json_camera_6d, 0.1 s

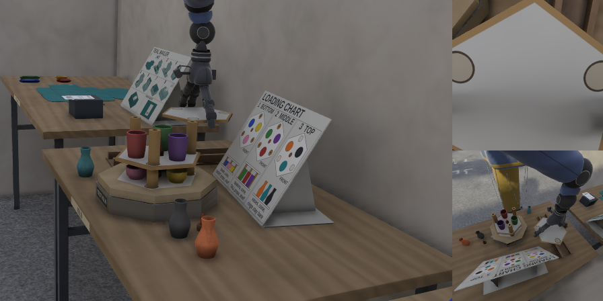R -87 -98 1742, -6 96 26, -39 -26 88, 152, tips 0 -112 162, 15 112 164, -15 112 164. Base. Camera 507, 7 -97 -25
{"arm": {"position": [-0.087, -0.098, 1.742], "rotation": [-0.917, 0.046, -0.395, -0.393, -0.259, 0.882], "gripper": 0.152, "thumb": [0.000, -0.112, 0.162], "index": [0.015, 0.112, 0.164], "middle": [-0.015, 0.112, 0.164]}, "base": [0.000, 0.000, 0.000]}

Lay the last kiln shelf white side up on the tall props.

{"arm": {"position": [-0.097, -0.112, 1.699], "rotation": [-0.915, 0.040, -0.402, -0.399, -0.254, 0.881], "gripper": 0.152, "thumb": [0.000, -0.094, 0.172], "index": [0.015, 0.096, 0.172], "middle": [-0.015, 0.096, 0.173]}, "base": [0.000, 0.000, 0.000]}
